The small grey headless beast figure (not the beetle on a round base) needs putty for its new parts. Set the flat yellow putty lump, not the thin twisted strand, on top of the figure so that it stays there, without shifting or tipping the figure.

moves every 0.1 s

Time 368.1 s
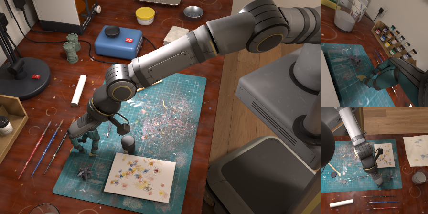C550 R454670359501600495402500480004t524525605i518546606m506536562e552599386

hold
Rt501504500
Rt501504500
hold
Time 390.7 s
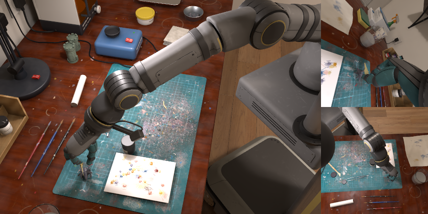C550 R453661346481597517422495438000t532530604i518546606m506536562e551598388

hold
R501500499
hold
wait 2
Rt492502501
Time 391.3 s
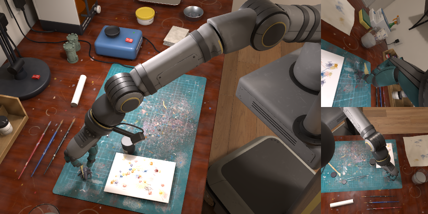C550 R454662346480596517423495437000t532530604i518546606m506536562e552598387

hold
Rt493502501
hold
hold
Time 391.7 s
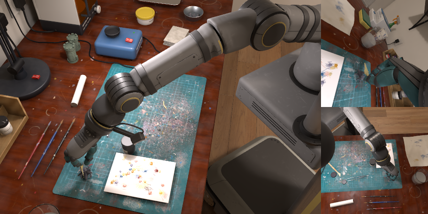C550 R454662346480596517423495437000t524532605i518546606m506536562e552598387

Rt499500500
hold
hold
hold
Rt496500500
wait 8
R502500498499498499500
R502500496498496499500
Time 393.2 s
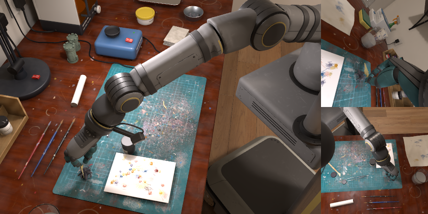C550 R454662345480596517423495437000t519532605i518546606m506536562e552598387

R503501496498494498500
R502502498498494498500
R501502499498495498500
R501502500497496498500
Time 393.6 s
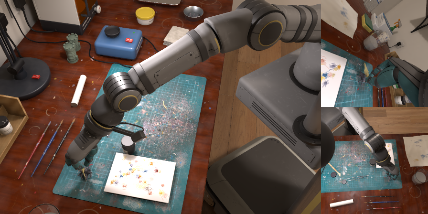C550 R454663344481597514427496432000t519532605i518546606m506536562e550600389

hold
hold
hold
hold
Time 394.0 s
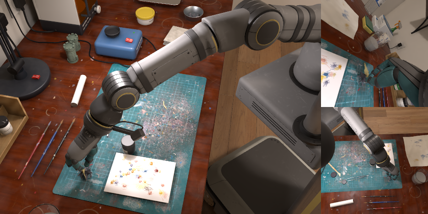C550 R454663344482598512428495431000t519532605i518546606m506536562e550601390

R500501501499499501500
R501502501497499503500
R501502501496499504500
R501501501496499504500
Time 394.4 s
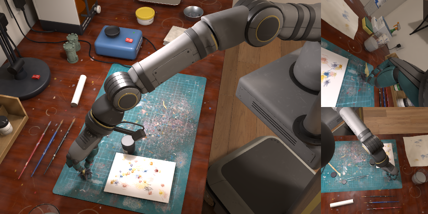C550 R454664344479597509429491430000t519532605i518546606m506536562e550599391

hold
hold
hold
hold
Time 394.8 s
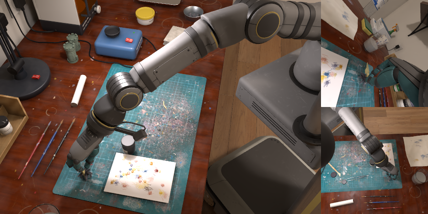C550 R454664343478597507430489430000t519532605i518546606m506536562e550598392

R501500502
R501501502
R500502502
R500502501
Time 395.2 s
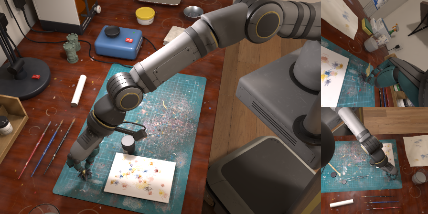C550 R454665344478597507430489430000t519532605i518546606m506536562e550598392

hold
hold
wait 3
R500498501
hold
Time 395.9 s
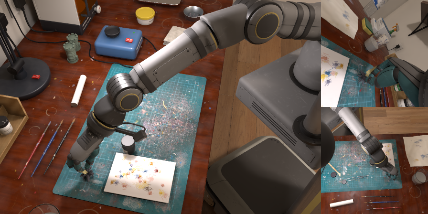C550 R454665344478597507430489430000t519532605i518546606m506536562e550599392

R500497502
hold
hold
R501499501
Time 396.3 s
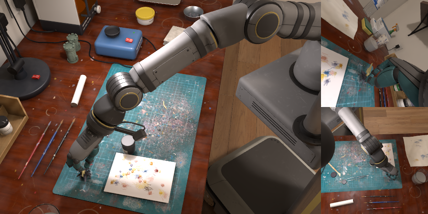C550 R454664344478597507430489430000t519532605i518546606m506536562e550599392

hold
hold
Rt502498500
hold
Rt502498500
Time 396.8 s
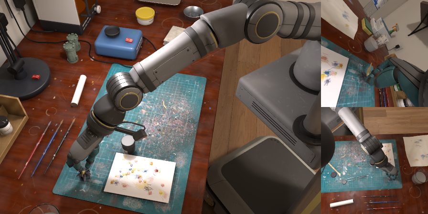C550 R454664344478597507430489430000t521530605i518546606m506536562e550599392

Rt502499500
hold
Rt502500500
hold
Rt502500500
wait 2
R500499500502500498500
R500499500503501497500
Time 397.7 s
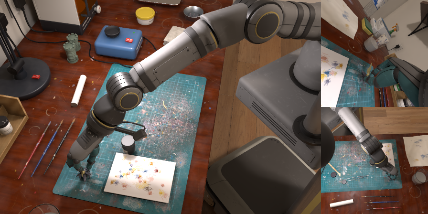C550 R454664344478597508430490430000t524530605i518546606m506536562e550599392

R500499500504501496500
R500499500504502496500
R500499500503501497500
hold
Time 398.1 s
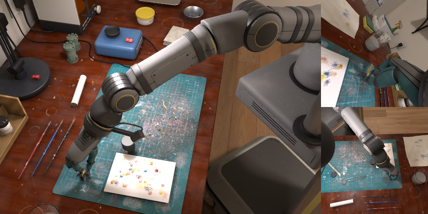C550 R454664344482598512428496431000t524530605i518546606m506536562e549602390

R501499501501500499500
hold
hold
hold
Rt496502500
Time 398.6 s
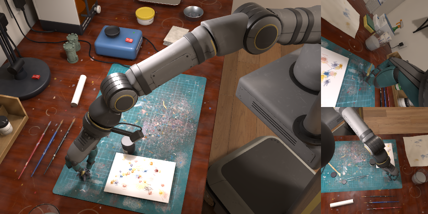C550 R454664344483598513428497431000t524530605i518546606m506536562e549603389

hold
hold
hold
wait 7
R500500501
